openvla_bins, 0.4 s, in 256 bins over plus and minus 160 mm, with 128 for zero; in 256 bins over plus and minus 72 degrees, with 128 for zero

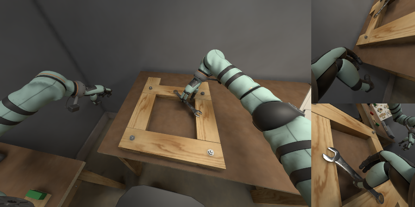R 168 -18 538, 4 67 74, -88 37 -30, 28, tips 13 19 104, 18 60 105, 3 60 105. L -244 -17 502, 3 52 85, -67 64 -36, 19, tips 14 -17 90, 14 -62 92, 5 -36 63. Base. Camera 458, -3 -67 -74

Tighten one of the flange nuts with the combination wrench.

128 137 138 128 127 127 90 128 128 128 128 128 128 128 128 128 128 128 128 128 128 128 63 128 128 128 128 128 128 128 128 128 128 128 128
